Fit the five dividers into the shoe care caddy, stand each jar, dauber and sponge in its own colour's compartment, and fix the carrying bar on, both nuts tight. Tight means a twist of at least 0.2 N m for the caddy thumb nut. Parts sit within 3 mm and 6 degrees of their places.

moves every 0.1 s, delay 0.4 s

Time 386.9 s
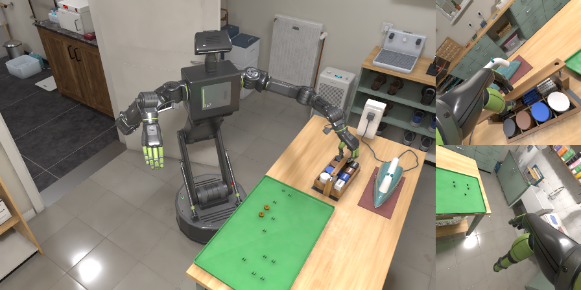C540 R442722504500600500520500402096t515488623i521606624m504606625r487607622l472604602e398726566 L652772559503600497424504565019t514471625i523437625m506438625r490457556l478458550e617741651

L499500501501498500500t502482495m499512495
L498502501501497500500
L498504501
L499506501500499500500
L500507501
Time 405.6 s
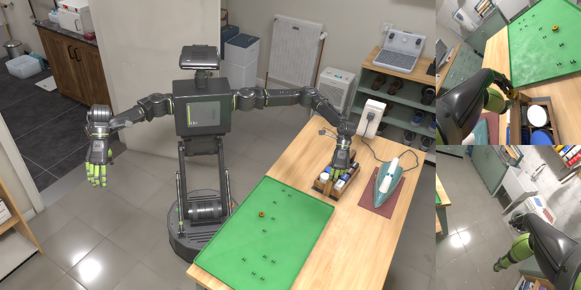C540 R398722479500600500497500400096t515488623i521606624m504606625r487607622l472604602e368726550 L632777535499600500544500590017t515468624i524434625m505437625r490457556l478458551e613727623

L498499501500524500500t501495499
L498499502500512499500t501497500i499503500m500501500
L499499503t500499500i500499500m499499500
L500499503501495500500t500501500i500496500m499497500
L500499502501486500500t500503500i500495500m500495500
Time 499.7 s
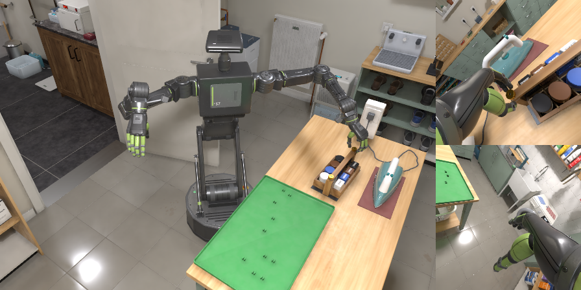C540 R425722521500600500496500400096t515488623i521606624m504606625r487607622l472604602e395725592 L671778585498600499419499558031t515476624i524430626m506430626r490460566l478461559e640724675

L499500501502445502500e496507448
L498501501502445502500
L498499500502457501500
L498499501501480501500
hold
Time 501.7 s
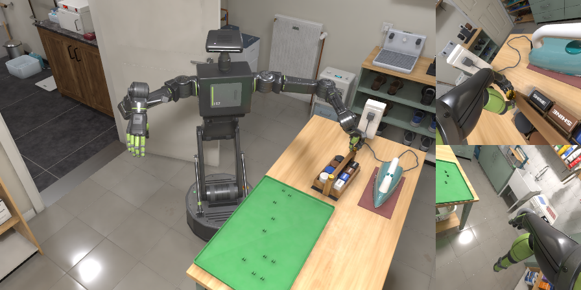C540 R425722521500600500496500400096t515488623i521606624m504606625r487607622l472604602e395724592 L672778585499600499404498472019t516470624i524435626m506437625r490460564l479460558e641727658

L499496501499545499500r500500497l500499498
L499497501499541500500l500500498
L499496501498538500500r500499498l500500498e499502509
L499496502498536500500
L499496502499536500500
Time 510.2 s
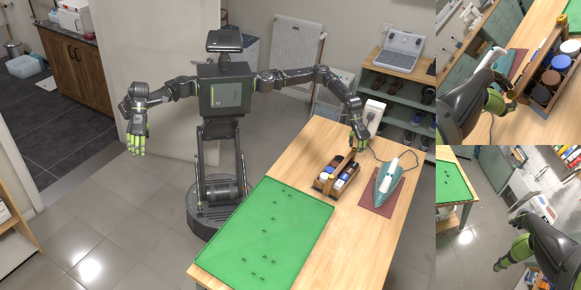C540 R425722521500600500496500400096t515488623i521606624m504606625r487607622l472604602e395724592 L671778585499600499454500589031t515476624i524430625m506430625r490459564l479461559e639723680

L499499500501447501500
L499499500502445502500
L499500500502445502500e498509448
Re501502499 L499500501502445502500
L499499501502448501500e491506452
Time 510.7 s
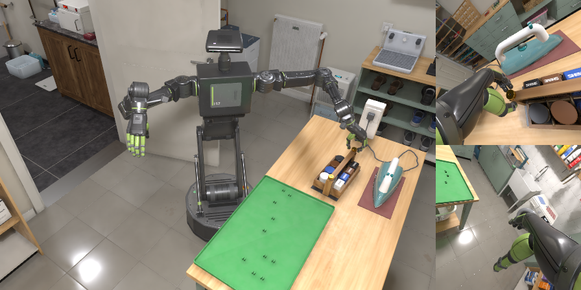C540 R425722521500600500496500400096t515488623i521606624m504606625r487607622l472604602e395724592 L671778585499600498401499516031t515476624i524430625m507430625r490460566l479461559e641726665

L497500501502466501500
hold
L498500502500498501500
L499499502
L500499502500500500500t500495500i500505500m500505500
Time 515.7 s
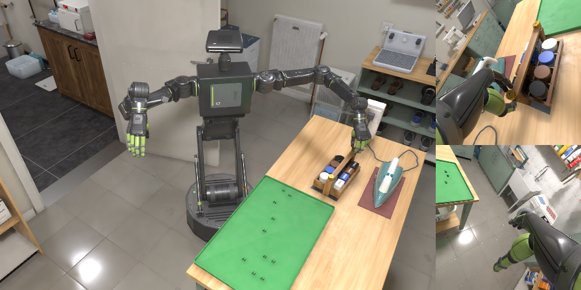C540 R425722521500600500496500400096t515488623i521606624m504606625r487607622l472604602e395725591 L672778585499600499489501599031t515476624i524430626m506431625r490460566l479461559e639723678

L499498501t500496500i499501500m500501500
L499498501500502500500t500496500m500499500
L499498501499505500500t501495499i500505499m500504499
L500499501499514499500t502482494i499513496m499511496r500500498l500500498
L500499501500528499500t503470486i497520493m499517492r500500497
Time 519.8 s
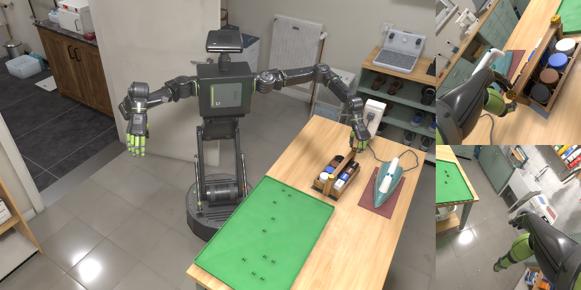C540 R425722521500600500496500400096t515488623i521606624m504606625r487607622l472604602e395725591 L672779585499600499460500592031t515476624i523430626m506430625r490460566l478461558e639721680

L499499500501451501500
L499500501501451501500
L499500501501451501500
L499499501501451502500e498513454
L498500501502457502500
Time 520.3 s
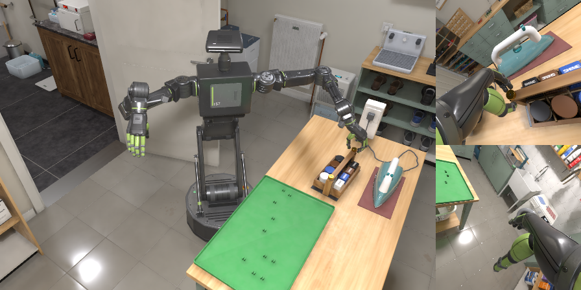C540 R425722521500600500496500400096t515488623i521606624m504606625r487607622l472604602e395725591 L671778585498600499404499528031t515476624i523430626m506430625r490460566l479461559e641725668

L498499500502466501500
L498500501501472501500
L499500501501475501500e495495477
L499499501501485501500
L499498501500495500500
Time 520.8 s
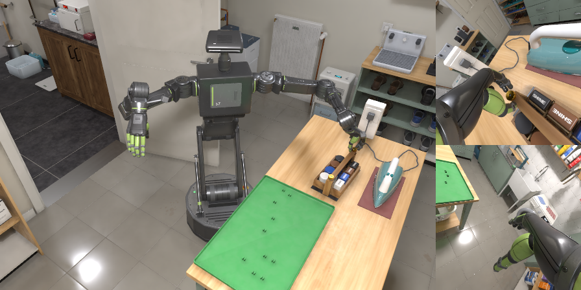C540 R425722521500600500496500400096t515488623i521606624m504606625r487607622l472604602e395725591 L672778585499600498413498450031t515476624i523430626m506430625r490460566l479461559e640731650

hold
L500499501
hold
hold
L499498500t500495500i500507499m500504500
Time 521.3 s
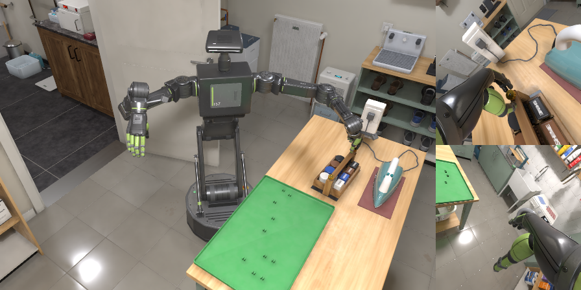C540 R425722521500600500496500400096t515488623i521606624m504606625r487607622l472604602e395725592 L671778585499600499436498423031t515477624i523430626m506430625r490460566l479461559e638730640

L499498501500499500500
L499498501t500495500i500506500m500505500
L499499501500502500500t500496500i501500500m500505500
L499499501500508500500t500501500i500499500
L499498501499525499500t500498499i500503499m500500499
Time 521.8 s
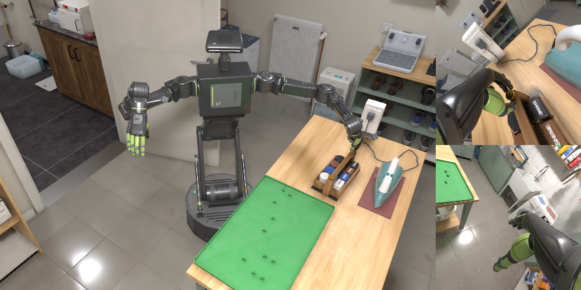C540 R425722521500600500496500400096t515488623i521606624m504606625r487607622l472604602e395725592 L672778585499600499437498423024t515473624i523435625m506433625r490460566l479461559e638731640

L499498501499544499500t501495499i499505499m500500499r500500497l500500498
L499498502499553499500t501496499i499504499
L499498502499554499500m500501500r500500497l500500497
L500498502499554499500t499497499i500504499r500499498
L499498501499554499500t498496499r500499498l500499498
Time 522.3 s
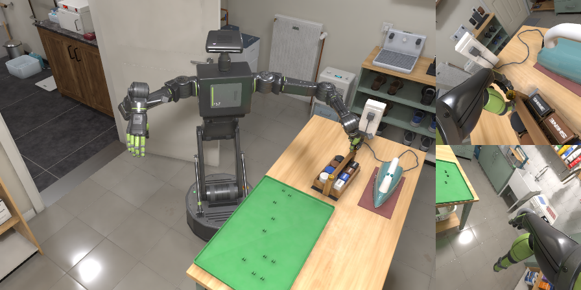C540 R425722520500600500496500400096t515488623i521606624m504606625r487607622l472604602e395725591 L672778584499600499418498443021t515471624i524435626m506436625r490460566l479461559e639730645

L499497501498551499500t498495499i500505499m500502499r500499498l500499498e496491539
L499497501498547499500r500499497
L499498501498544500500t499495499i499506499l501499498
L499498501499540500500r500499498
L499498501499537499500r500499498e500503505
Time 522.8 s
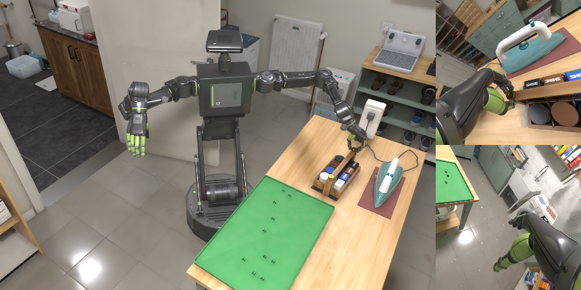C540 R425722521500600500496500400096t515488623i521606624m504606625r487607622l472604602e395725591 L671778585499600500413499549020t516470624i524435626m506436625r490459561l478460555e640724674

L499498501499536500500i499506498l500500499
L499498501499536500500t498496499
L498499501499536500500i499507498
L498499501499539500500
L499499501499544500500
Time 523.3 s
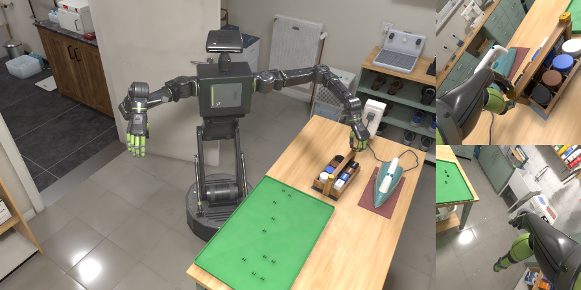C540 R425722521500600500496500400096t515488623i521606624m504606625r487607622l472604602e395725591 L672778585500600500464500593019t516469624i524434626m506437624r490458558l479459553e639723680

L499499500499546500500t498497499i499505499
L498499501500546500500t499496499i499506499
L499499501500544499500t499497499
L498500501499535499500t499498500i499504499m501501500r500500501l500500501
L498500501500522500500
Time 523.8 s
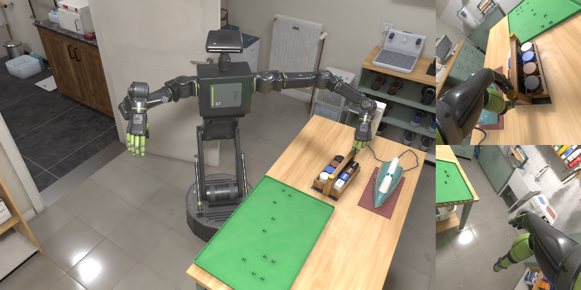C540 R425722521500600500496500400096t515488623i521606624m504606625r487607622l472604602e395725591 L672778585499600499546502589019t515470624i524435626m506436624r490458558l478459552e641726664

L499499502500511500500t500498500i500501500m500501500
Lt501499500i500499500m499500500r500500499l500500499
L499499502501495499500t501502500i500497500m499497500
L499499502501486500500t501504500i500495500m500495500
L499498502500475500500m500496500
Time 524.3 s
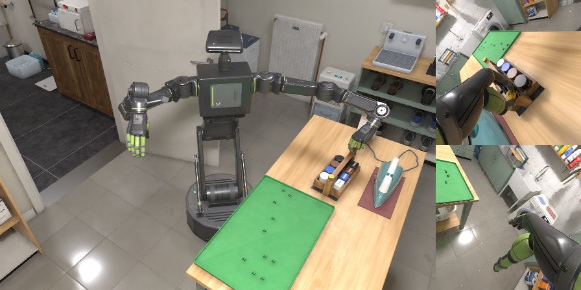C540 R425722520500600500496500400096t515488623i521606624m504606625r487607622l472604602e395725592 L672778585498600498585502552020t514471625i524436626m506436625r490458559l478459553e639728642

L499497501500464500500i500496500r500500501l501500501
L499497501500457501500r500502503l501501504
L498497501500455501500i500500499m500499500r500503504l500500503
L498497501500457501500t500501500r500502504l500502505
Re499500500 L498498500500459501500e495496531
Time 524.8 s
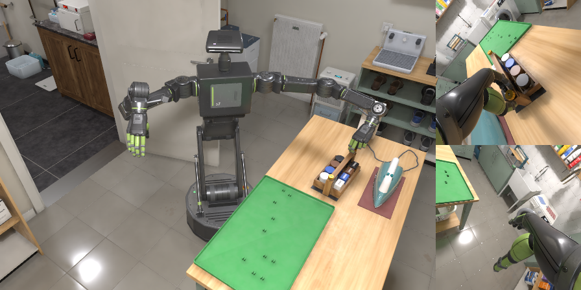C540 R425722521500600500496500400096t515488623i521606624m504606625r487607622l472604602e395725591 L672778585499600500562501579029t515475625i524430626m506432625r490458558l478459552e641727658

L498498500499469500500m501499500r500500502
L499497500499485500500r500500502l501500502
hold
hold
Lr500499501
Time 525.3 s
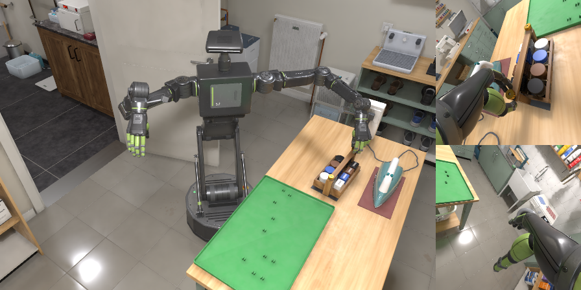C540 R425722521500600500496500400096t515488623i521606624m504606625r487607622l472604602e395725591 L672778585499600499491500600031t515476625i524430625m506430625r490461563l478461558e639724677

L499499501r500499501
L499499501
Lt500495500i500509500m500510500
hold
Lt500495500i500505500m500505500
Lt500495500i500498500m500499500
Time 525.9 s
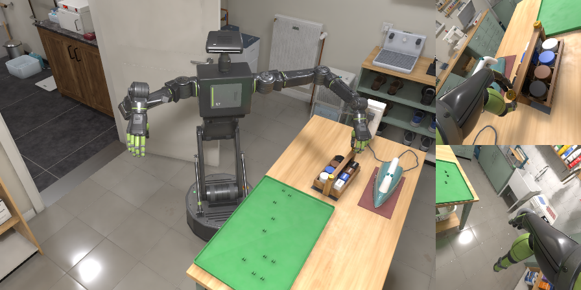C540 R425722521500600500496500400096t515488623i521606624m504606625r487607622l472604602e395725591 L672778585499600499488501599031t515476625i524430625m507430625r490460566l479461560e639724678

L499499502500502500500t500494499i499504499m500504499
L499499502499505500500t501481494i498512497m499511496r500499498l500500498
L500500501500514499500t503471487i497519493m499518492r500500497l500500497
L500500501500528499500i497518494r500500497
L500500501500538499500t501476491i498516495m499514494r500500497l501500497
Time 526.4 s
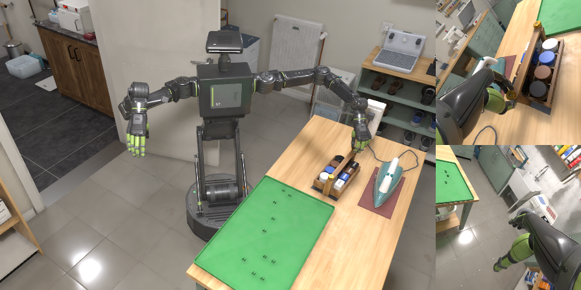C540 R425722521500600500496500400096t515488623i521606624m504606625r487607622l472604602e395725592 L672778585498600499488501599021t515471625i524434626m507436626r490460566l479461560e639724678

L499500501500544499500t498477491m499512495r500500497e504505459
L498499501499541499500t494478492m500510496r500500497l501499498
L497499501499524500500t492481493i497515495m501508497r500500497l500500498
L497499502t490482493i497513495m501506497l500500498
Lt488484494i498512496m501505497r500499497l500500498
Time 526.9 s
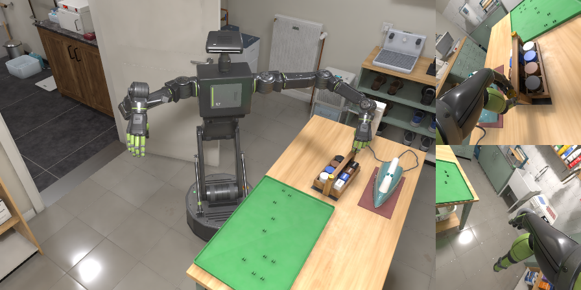C540 R425722521500600500496500400096t515488623i521606624m504606625r487607622l472604602e395725592 L672778585499600499534501594015t522468624i524436626m505440624r490460562l479461556e641726670

Lt487484495i498513496m501505498l500499498
L497499502501506500500t487482493i498514495m500506497
L497500502500519499500t488481493i498515495m500507497r499499499l500499499
L498501502500531499500t488481492l500499499e494501453
L498500502500529499500t487480492m501508497r499498499
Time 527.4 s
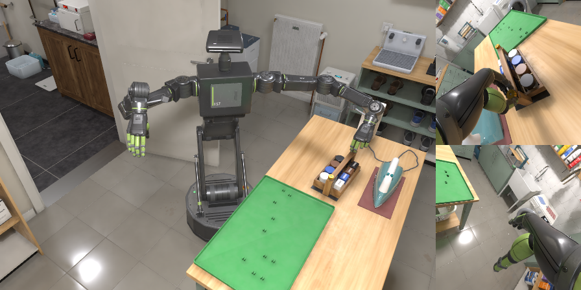C540 R425722521500600500496500400096t515488623i521606624m504606625r487607622l472604602e395724592 L673778584498600498560502580015t523468624i524435626m506440624r491459557l479460553e641727659

L497499502501516499500t494479492i498516495m501506498
Lt504482494i498518494
L499499507t512488497i498513496m500504498
Lt512491498i498511497m500503499
Lt511493499i498509498m500501500
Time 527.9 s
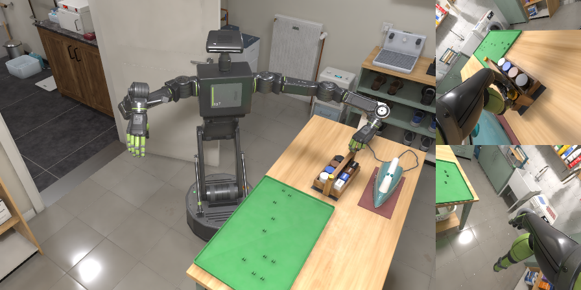C540 R425722520500600500496500400096t515488623i521606624m504606625r487607622l472604602e395724592 L672778583498600498585503553006t506463621i524437625m506446623r490458556l478459551e639728643

Lt510497500i499507498m500498501r500500501l500500501
L500500505501500500500t509507502i500499499m500490502r500501504l501502503
Lt507515503i500493499m500484502r501503507l501502505
L500500506501500499500t508516503i500492500m500485502r500502505l501502507
Lt509513502i500492500
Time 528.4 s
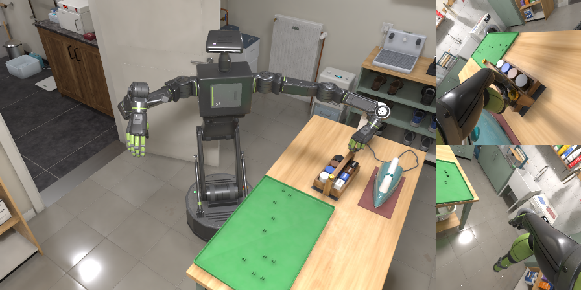C540 R425722521500600500496500400096t515488623i521606624m504606625r487607622l472604602e395724592 L672778583498600498586502551003t506461621i524438626m506447623r490457556l478459551e638728641

L499499501t503505500i500497500r500500502l500500503
Lt501501500r500500502
Lt499499500r500500502
Lt499499500r500500502
L498498499r500500502
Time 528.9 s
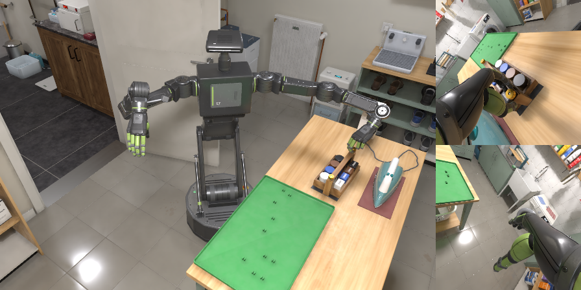C540 R425722521500600500497500400096t515488623i521606624m504606625r487607622l472604602e395724592 L672778585499600499586502551035t516479624i524428625m506429625r490460563l479461559e639728641

hold
hold
L499497501500499500500
L499487501500495500500
L499476502500489500500
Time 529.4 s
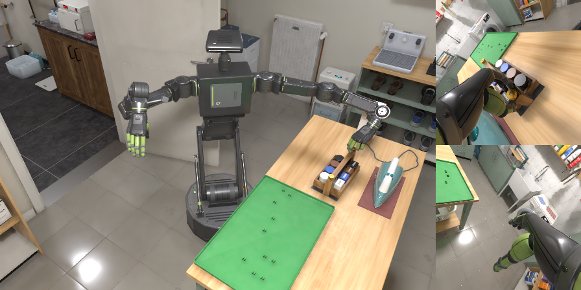C540 R425722521500600500496500400096t515488623i521606624m504606625r487607622l472604602e395724592 L672778584499600499586502551034t515478624i524429625m506429625r490460566l479461559e638728640

L497471503500485500500
L495471504500483501500
L493474504500483501500
L490478505500483500500
L488482506500483500500
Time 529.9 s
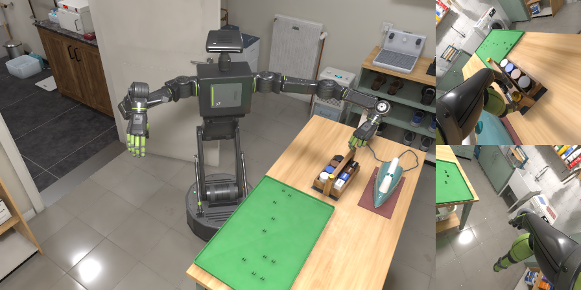C540 R425722521500600500496500400096t515488623i521606624m504606625r487607622l472604602e395724592 L672770584499600499578501563034t515478624i524429625m506429625r490460566l479461559e640726649

L488483506500482501500
L488484506500482501500
L487484507500483500500
L487484507500483500500
L488484507500482501500e498503520
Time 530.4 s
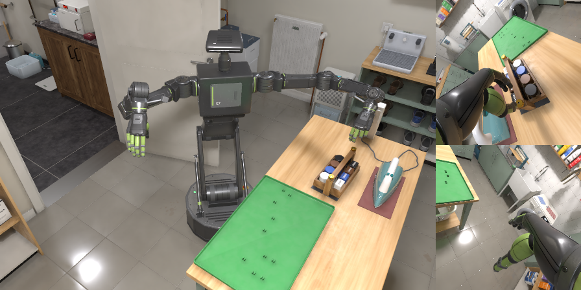C540 R425722521500600500496500400096t515488623i521606624m504606625r487607622l472604602e395724592 L667759587499600499552501585034t515478624i524429625m506429625r490460566l479461559e641724666

L488484507500482501500e497504518
L488484506500482501500e497503516
L488484506500483501500e497502514
L488486506500484500500e497501511
L492491504500490500500e498501507
